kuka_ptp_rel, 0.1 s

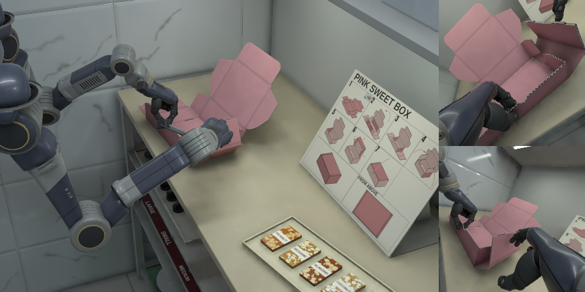R joints 12 25 -11 90 55 -73 -29, 547 -59 106, 11 51 -85, 74 53 42, 73, tips 15 3 124, 23 91 125, 6 91 125, -10 40 66, -21 39 59. L joints 41 33 -57 104 18 -89 23, 503 172 56, -5 -1 -100, -100 4 5, 0, tips 16 -38 124, 23 -51 125, 6 -49 124, -10 -43 56, -22 -42 50. Torso joints 603. Base. Camera 45 -1352 984, 32 78 -54, 92 -38 0

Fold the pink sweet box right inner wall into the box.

R: PTP_REL {A1 -0.81, A2 0.02, A3 -0.38, A4 -1.29, A5 0.89, A6 2.32, A7 -2.91}
R: GRIP(72.8)
L: GRIP(0.3)
